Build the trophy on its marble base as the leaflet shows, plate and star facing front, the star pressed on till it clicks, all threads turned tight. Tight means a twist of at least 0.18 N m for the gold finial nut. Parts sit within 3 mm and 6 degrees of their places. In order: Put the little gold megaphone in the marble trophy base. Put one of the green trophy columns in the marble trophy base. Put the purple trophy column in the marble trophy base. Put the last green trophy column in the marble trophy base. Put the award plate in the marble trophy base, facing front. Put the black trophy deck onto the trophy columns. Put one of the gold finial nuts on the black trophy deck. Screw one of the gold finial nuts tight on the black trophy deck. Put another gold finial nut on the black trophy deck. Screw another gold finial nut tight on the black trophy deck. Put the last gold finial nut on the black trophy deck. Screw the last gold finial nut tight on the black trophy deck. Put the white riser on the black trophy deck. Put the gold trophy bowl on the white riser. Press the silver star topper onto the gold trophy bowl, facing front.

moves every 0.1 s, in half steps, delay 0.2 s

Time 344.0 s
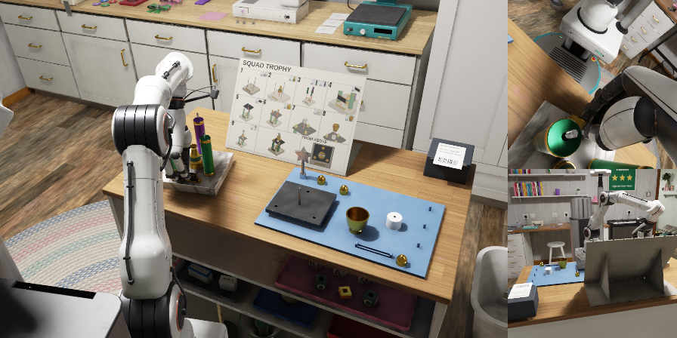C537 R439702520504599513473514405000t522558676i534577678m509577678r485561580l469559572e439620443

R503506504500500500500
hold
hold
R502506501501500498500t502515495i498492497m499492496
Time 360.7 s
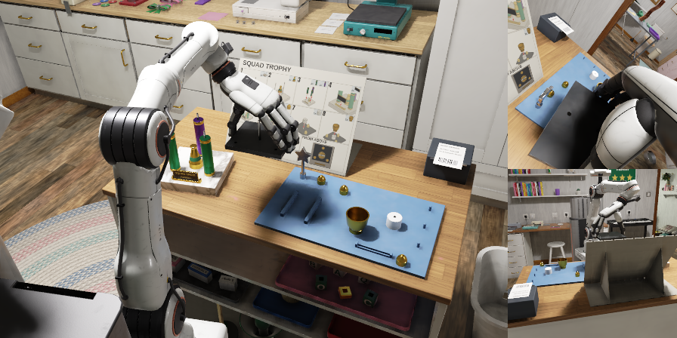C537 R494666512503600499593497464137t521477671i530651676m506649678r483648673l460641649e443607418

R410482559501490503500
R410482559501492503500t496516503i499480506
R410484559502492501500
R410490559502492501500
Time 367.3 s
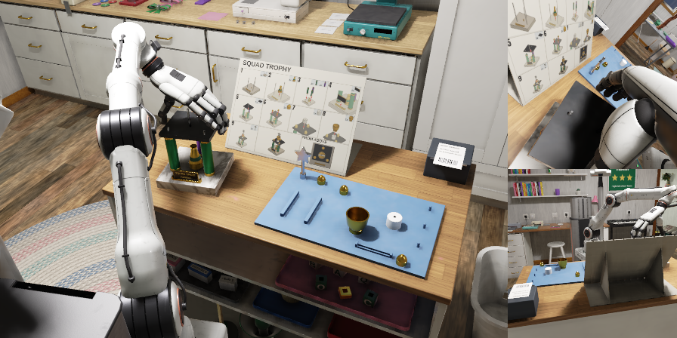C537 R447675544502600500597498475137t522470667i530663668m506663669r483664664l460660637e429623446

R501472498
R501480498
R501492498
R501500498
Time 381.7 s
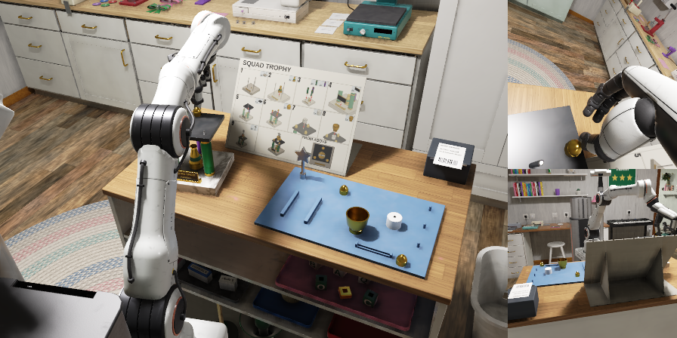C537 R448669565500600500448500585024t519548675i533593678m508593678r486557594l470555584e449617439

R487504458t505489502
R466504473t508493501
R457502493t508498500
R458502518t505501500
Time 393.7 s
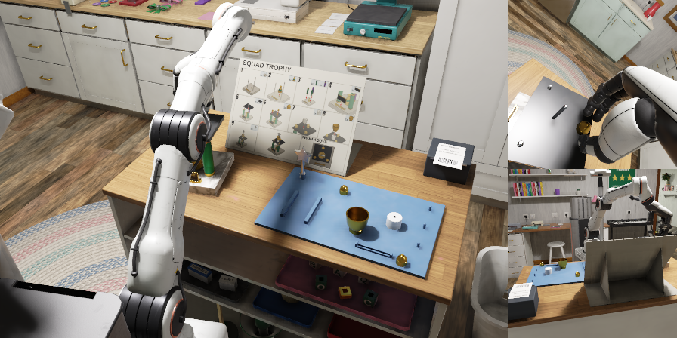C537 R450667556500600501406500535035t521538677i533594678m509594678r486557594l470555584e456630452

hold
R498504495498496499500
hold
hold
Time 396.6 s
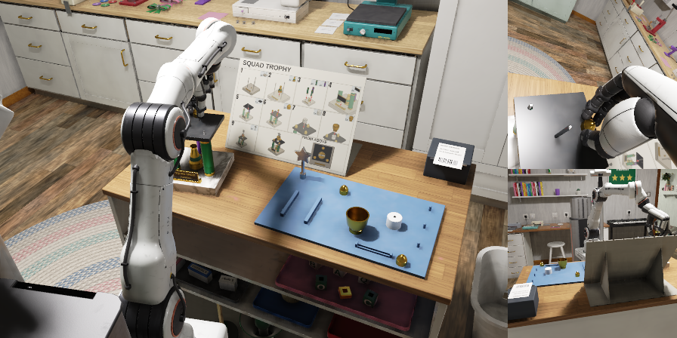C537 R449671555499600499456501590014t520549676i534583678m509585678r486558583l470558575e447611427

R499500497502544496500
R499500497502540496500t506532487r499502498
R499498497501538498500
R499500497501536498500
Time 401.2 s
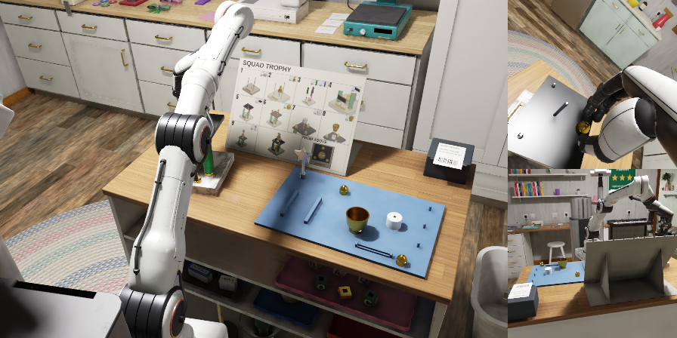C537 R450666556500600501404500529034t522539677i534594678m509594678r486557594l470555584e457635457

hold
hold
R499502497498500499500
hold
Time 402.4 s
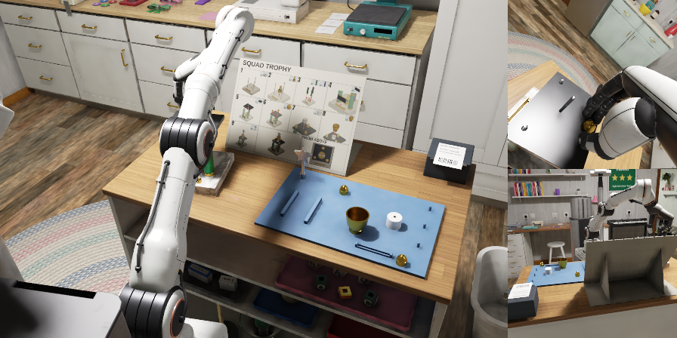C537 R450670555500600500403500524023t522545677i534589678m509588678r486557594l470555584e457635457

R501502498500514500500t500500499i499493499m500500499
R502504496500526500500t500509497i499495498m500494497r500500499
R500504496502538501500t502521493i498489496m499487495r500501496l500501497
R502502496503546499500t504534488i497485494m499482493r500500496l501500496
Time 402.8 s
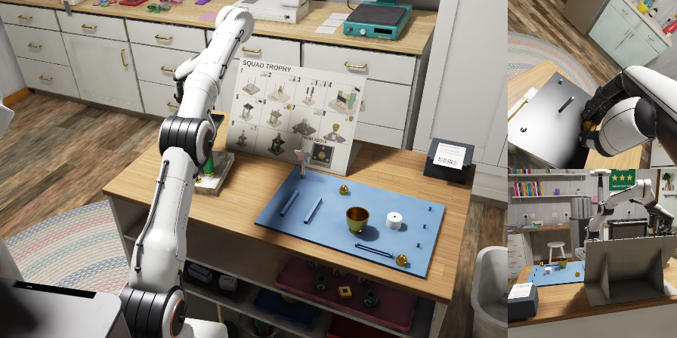C537 R449670555500600499405500530018t521546677i534583679m509587679r486557594l470555584e456630452

R502502496503550499500t506536486i496484494m499481492r500500496l501501496
R499502497503554499500r500500496l501501496
R501502498503556499500r500500496
R501502498503556499500i497485494r500501496l500501497
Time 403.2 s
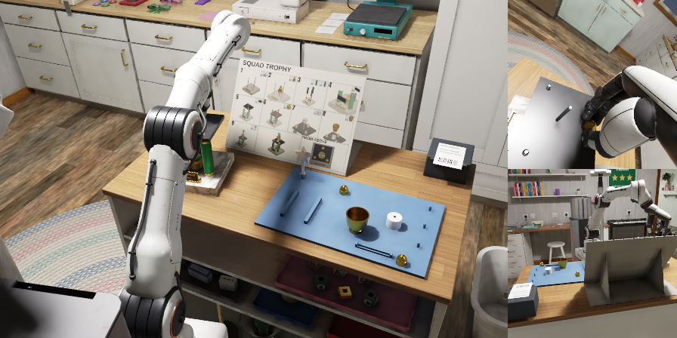C537 R449671555499600499420500561014t518549676i534581678m509586678r486557589l470556580e452618438

R501502498504556497500t510535486m499480491r500501496l500501497
R503502499502554496500
R503500499501550498500t512535487r499501496l500501497
R503500499501548498500
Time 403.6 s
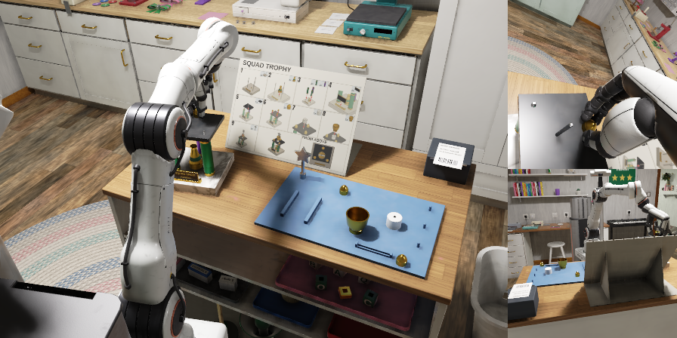C537 R449671555499600500451500587014t516549676i534580677m510587679r486558584l470558576e447610427

R504502497501544498500t514535487r499501497l500501497
R504502497501542498500
R505502498501540498500t516535486i497487495r500502498
R507502499499538497500t508533486m497477490
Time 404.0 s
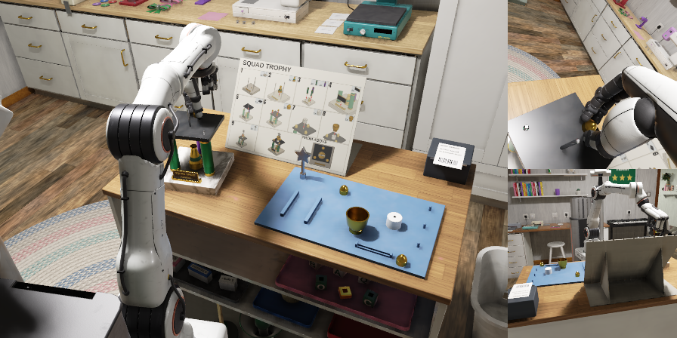C537 R448671555499600500483500598013t518550676i534579677m510588679r486559581l469559573e443607420

R507502499499536497500
R510502498499532497500t502530488m497474488r500501500
R511502496499520497500t494519492i498493497m499478491
R508504493i497485494
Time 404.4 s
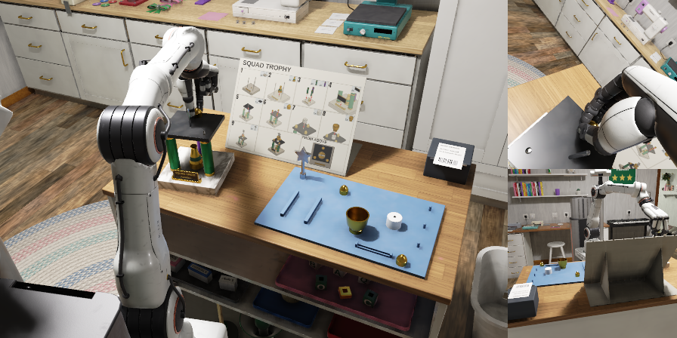C537 R448670555500600501509499600000t533565671i534578677m508588679r486560579l469559572e441606418

hold
Rt492516493i497484494
Rt495515494
Rt493505498i497491496m500487494r500499502l501499502
Rt489486503i499503499m501499497r500499505l501497508
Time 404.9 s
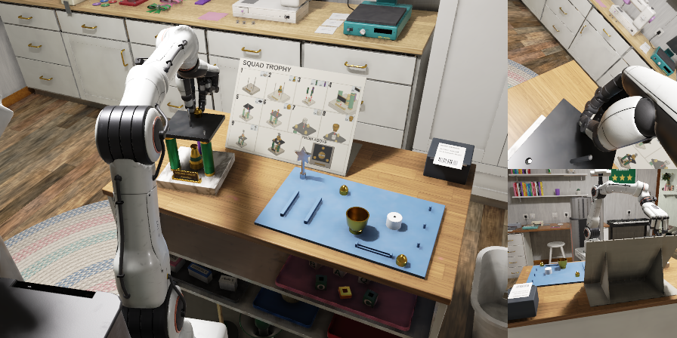C537 R448670556500600501515499599000t534567671i534581678m508586679r486561580l469559572e441606418

Rt487473505i501512500m501507499r500499509l501498507
Rt487471506i500512500m501508499r500498507l501498509
Rt485469507i500509501m501508500r500499503
Rt494487502m500504500r500500503l501499504
Rt497491501m500501500r500500503l500500502
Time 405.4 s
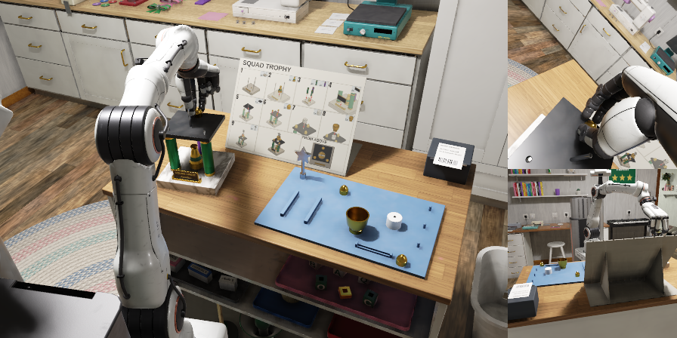C537 R449670555500600500515500599027t523544676i534592678m509593678r486558589l470556582e441606418

Rt499494500m500499500
Rt500495500r500499502
Rt501495501m500499500r500499502
Rt502495501
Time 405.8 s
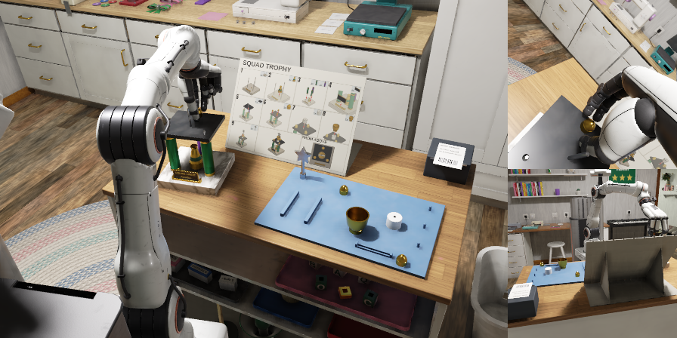C537 R450671555500600500515500599035t518538676i534594678m509595678r486558592l470556585e441607418

R495502496502500501500t503495501
Rt504496501
hold
R495498496t505494500i500503500m500503500
R495484496t505494500
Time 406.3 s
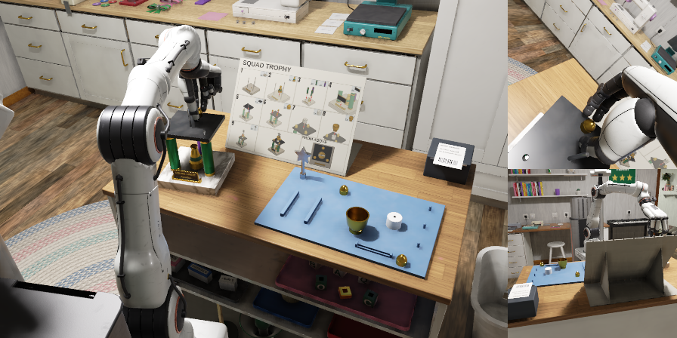C537 R450670555500600500514500599036t519537677i534594678m509594678r486557593l470556585e441607418

R498468495t505493500
R513460486
R535464477
R565476467t501499500
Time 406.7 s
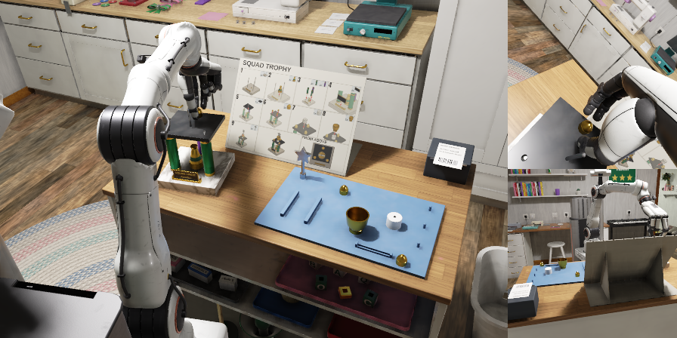C537 R450666555500600500514500599042t522534677i534597678m509597678r486557593l470556585e441606417

R589490458t498504500
R598500454t497505500
R600504455498500499500
R598504454
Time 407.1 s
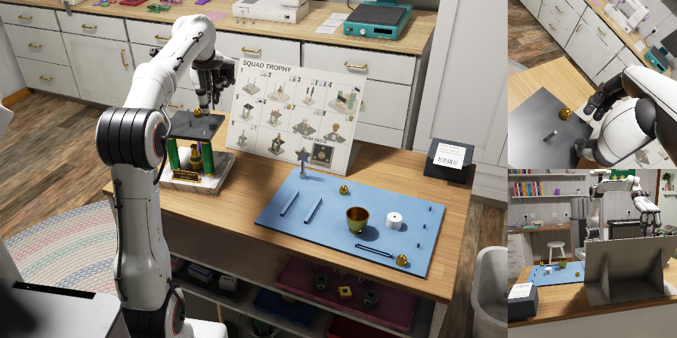C537 R468662546500600501515499599042t522534677i534597678m509597678r486557593l470556585e444605411

R597506456
R600506455
R600506455498498499500
R599504452
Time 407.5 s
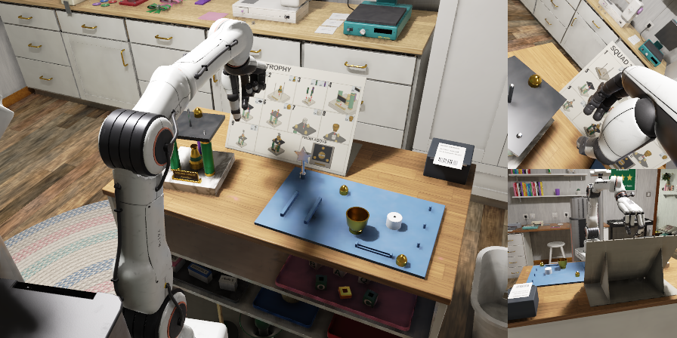C537 R487663537500600500514500599040t521536677i534597678m509597678r486557593l470556585e447604408

R598506454
R598506454
R597508456
R598506454
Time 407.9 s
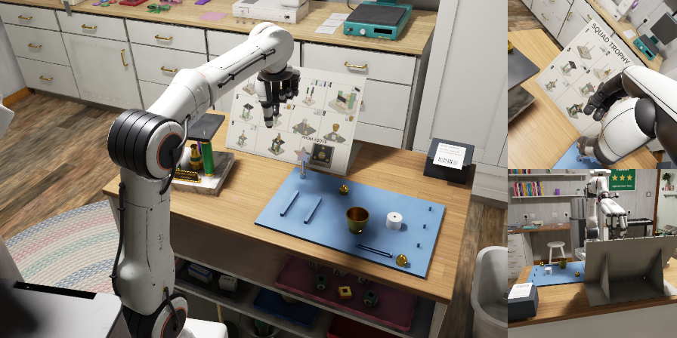C537 R509663527500600500513500599040t521536677i534597678m509597678r486557593l470556585e452605408

R597508456
R594520457
R591534459498498499500
R583550462
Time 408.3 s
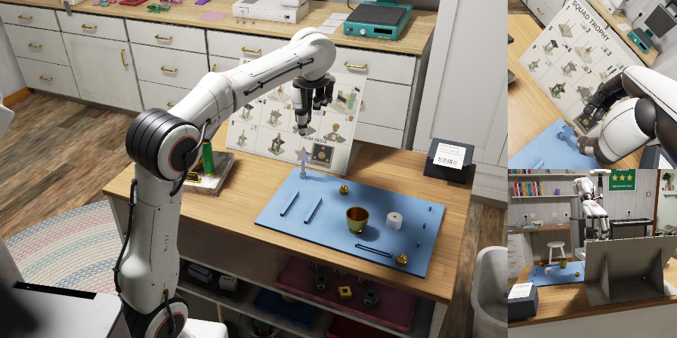C537 R531665517500600500513500599040t521536677i534597678m509597678r486557593l470556585e460607410

R572566466
R558584472
R544596479
R527600486501500498500
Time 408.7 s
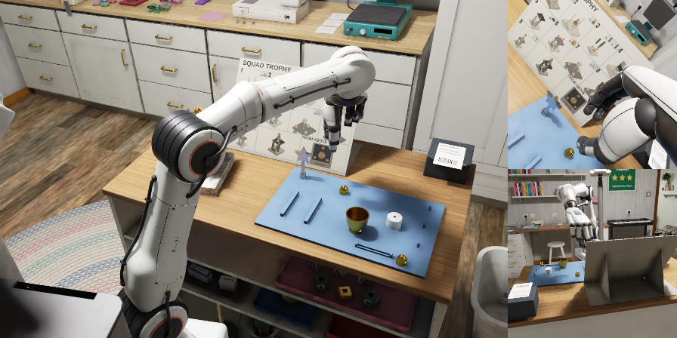C537 R549677509499600500512500599040t521536677i534597678m509597678r486557593l470556585e469610412

R515598492
R506578496
R501554498
R498528499
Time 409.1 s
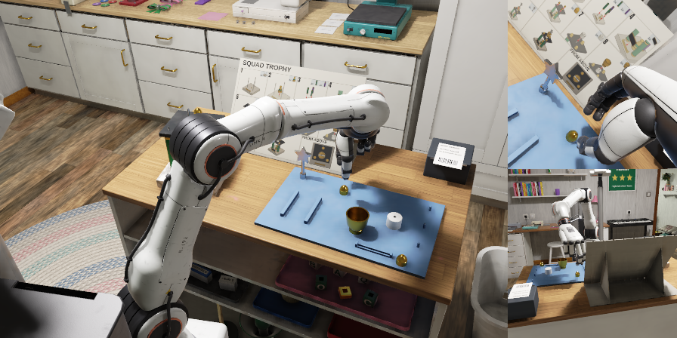C537 R555698506499600500512500599040t521536677i534597678m509597678r486557593l470556585e474613414

hold
hold
hold
hold
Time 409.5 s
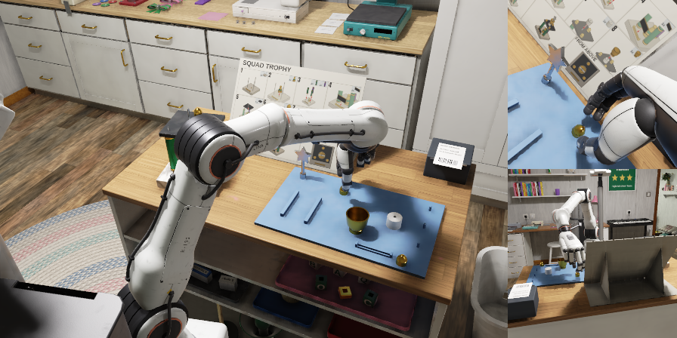C537 R555703506500600500512500599040t521536677i534597678m509597678r486557593l470556585e474613415

hold
R497500501
R496500503
hold
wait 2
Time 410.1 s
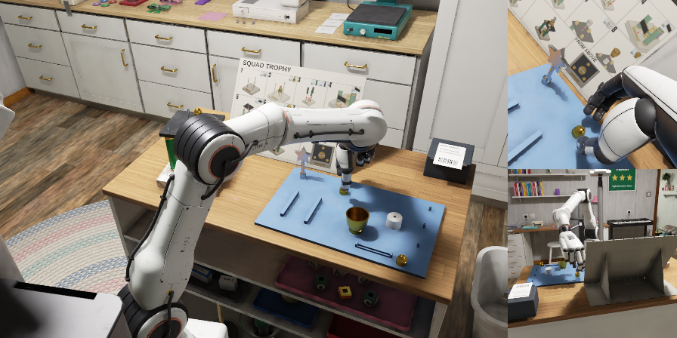C537 R555702507500600500512500599040t521536677i534597678m509597678r486557593l470556585e474613415

R497518496t500505500i500494500m500495500
R496536494
R498544495t500505500i500494500
R497538496t500505500i500494500m500495500
R499522497t500505500i500494500m500495500
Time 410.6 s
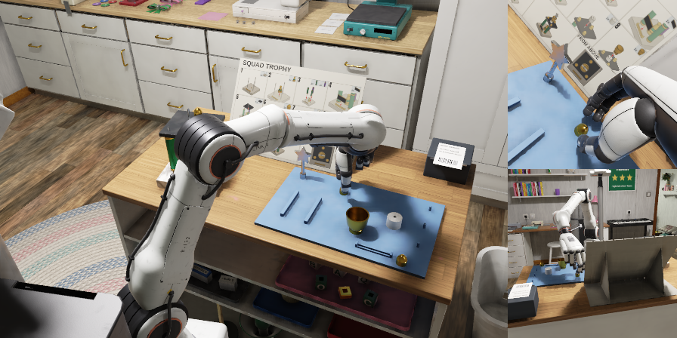C537 R554707506500600500512500599031t521540677i534592678m509593678r486557593l470556585e475614415

Rt500505500i500494500m500495500
R498502499t500505500i500494500m500495500
Rt500505500i500498500m500495500
Rt500502499i500498499m500499500
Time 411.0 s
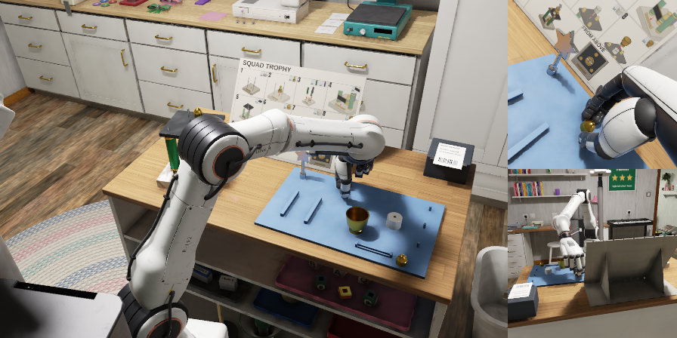C537 R555711505500600500512500599020t521545677i534586679m509587678r486557593l470556585e476614415

Rt501510497i499494498m500497498r500500499l500500498
Rt502519494i498490497m499493496r500500496l501500496
Rl501501496
R498498499i498490497m500492497r500500496l501501496
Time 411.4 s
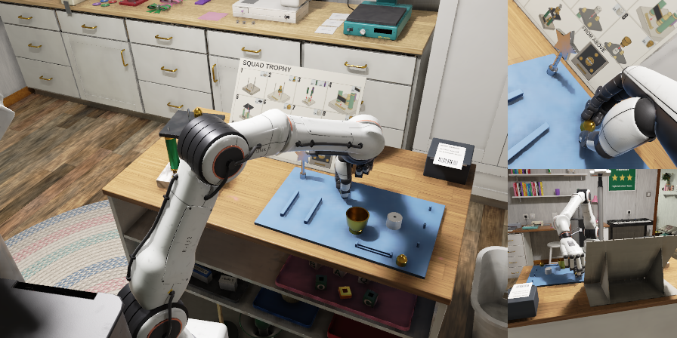C537 R554711505500600500512500599017t521547677i534584678m509586678r486557593l470556584e476614415

R498482499m500492497r499500496l501501496
R497462501500498500500r499500496
R495438502500492500500t501519494r500501496l500501497
R490418502500488500500i498490496r500501496l500501497
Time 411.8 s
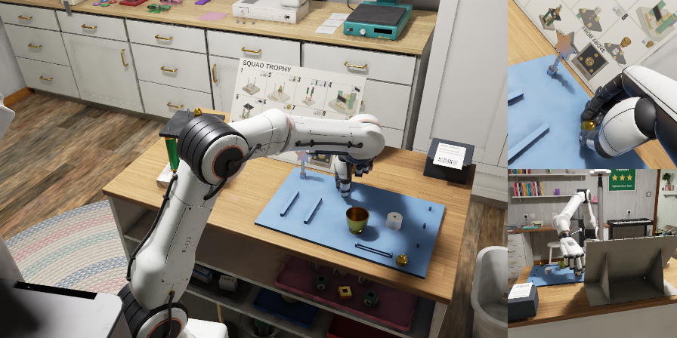C537 R554709505500600500512500599016t522548676i534583678m509585677r486557587l470557578e475613415

R480406504500482500500t502521493i498488496m500491496r500501496l500501497
R468404507500476500500t502524492i497487495m500489495r500501496l500501497
R455408510497474501500l500501497
R443414512499474502500r499502498l500501498
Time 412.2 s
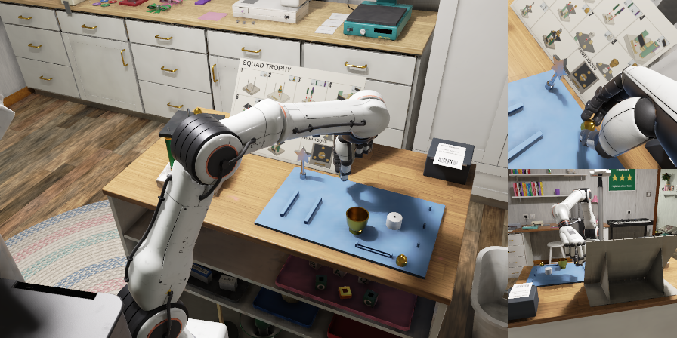C537 R551691506501600501501499600015t522548676i534583678m509585677r486558582l470558575e472612413

R427426518499470502500
R415440519499468502500
R407454522499468502500r500502499
R403464522498468504500
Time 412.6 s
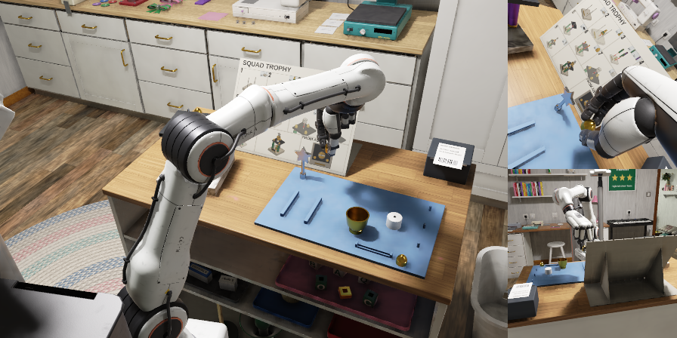C537 R538673509501600501479500598015t522548676i534583678m509585677r486560580l469559572e468610413

R397470524498464504500
R397476524499464502500
R397480526499464502500
R397480524498464504500
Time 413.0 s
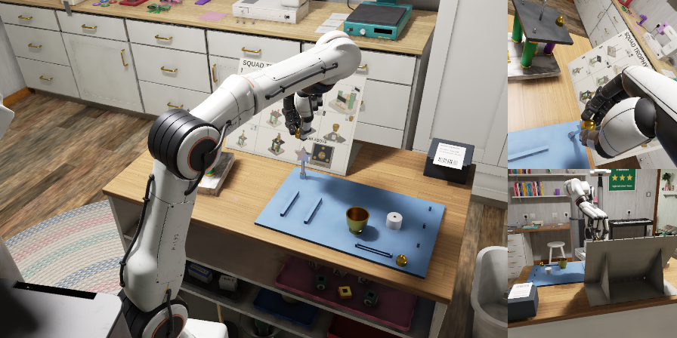C537 R517665514501600501455500589015t522548676i534583678m509585677r486561579l469559572e463608414

R395478525500464504500
R397480524501464503500
R397478524499464502500
R396478523499464502500
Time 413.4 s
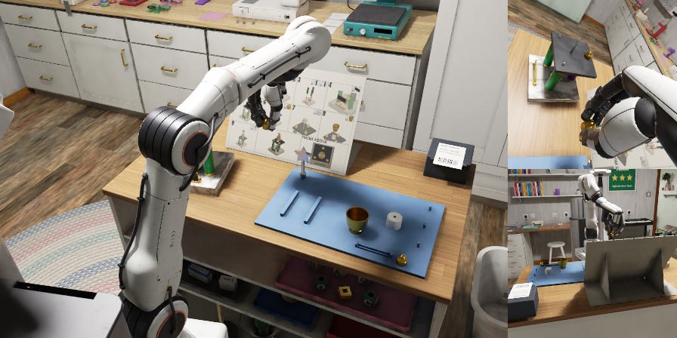C537 R496660520501600501433500575015t522548676i534583678m509585677r486561579l469559572e459608417

R397480524498466504500
R396480523498466504500
R397480526499466502500
R396480523501468503500
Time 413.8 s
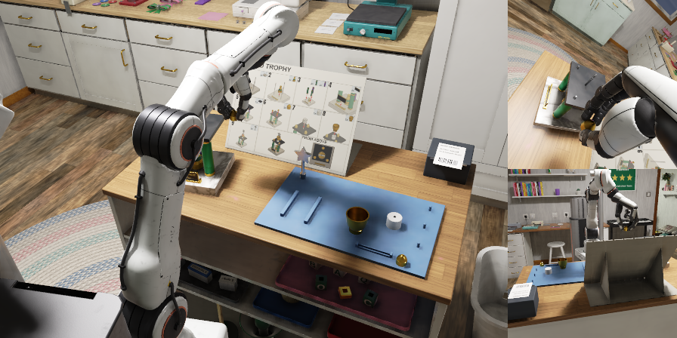C537 R474655525500600500416500554015t522548676i534583678m509585677r486561579l469559572e456610423

R398486522501470503500
R397490524499470502500
R397504524499472502500
R403520522501476503500
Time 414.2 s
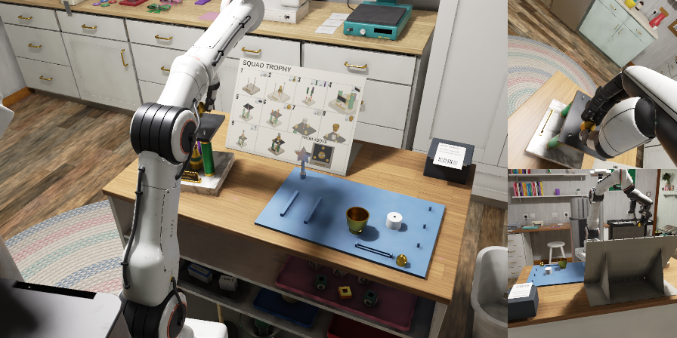C537 R451651530501600501405500532015t522548676i534583678m509585677r486561579l469559572e452613431

R421544517501478503500
R443564512501482503500
R468564507501490503500
R488548501501496503500
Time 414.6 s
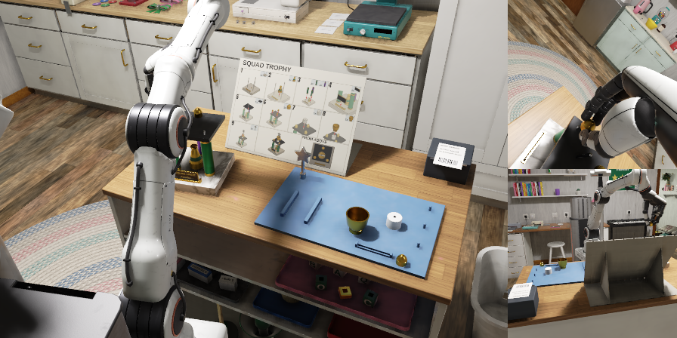C537 R432657535501600500401501514015t522548676i534583678m509585677r486561579l469559572e447616437

R501526498
hold
hold
Rt501517495i498491497m499493498
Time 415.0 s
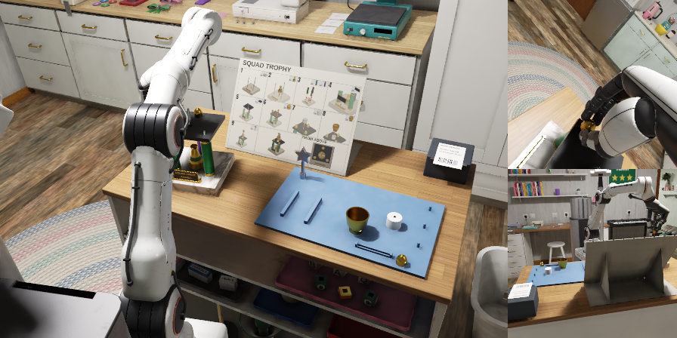C537 R429665536499600500401499511015t522548676i534583678m509585677r486561579l469559572e446616436

hold
hold
R502502496
hold
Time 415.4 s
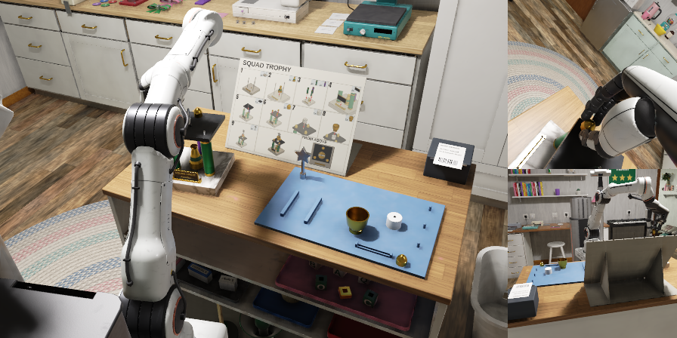C537 R429665536499600500401499511015t521548676i534583678m508585678r486561579l469559572e446615436

hold
hold
R501502503499500502500
R504504506
R503508504
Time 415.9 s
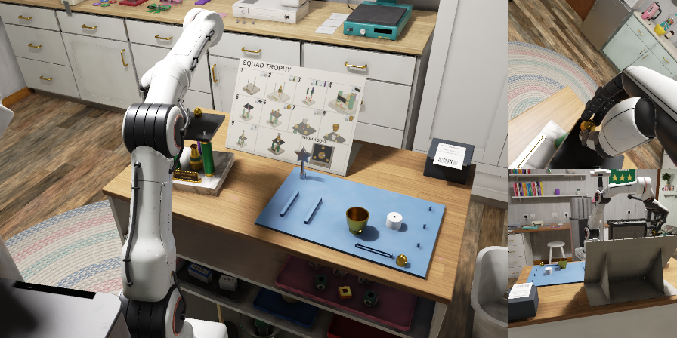C537 R430666536499600500401499511015t521548676i534583678m508585678r486561579l469559572e447616437

R501506498
R499506497
R501508498
R501512498
